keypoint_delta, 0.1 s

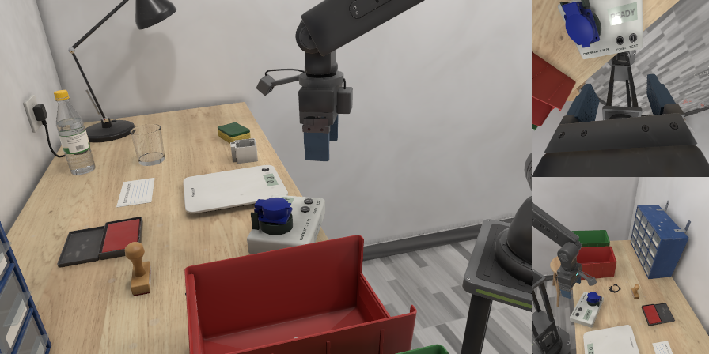R 75 275 669, 0 100 0, 30 0 96, 76. Camera 455, -3 45 89, 100 7 0

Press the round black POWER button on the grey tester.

R500500500494500483505500517
